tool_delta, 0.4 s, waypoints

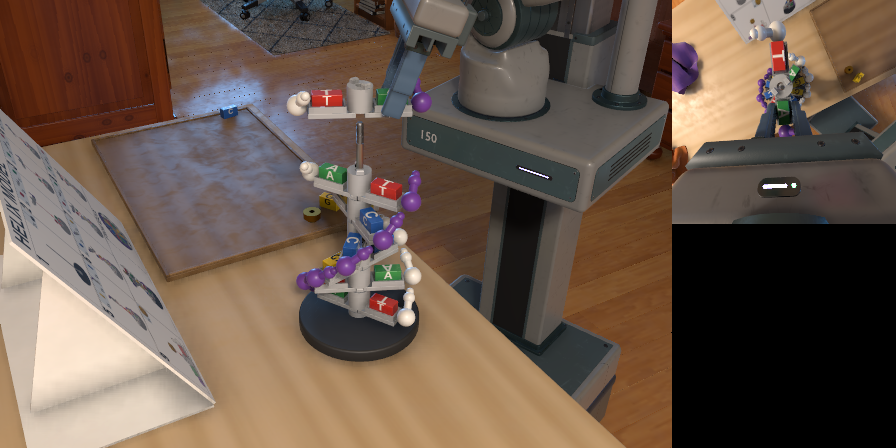R 55 301 716, -33 94 -2, -7 0 100, 22. Camera 598, -1 54 84, 100 1 0

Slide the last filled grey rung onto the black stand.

R496500507500501501478
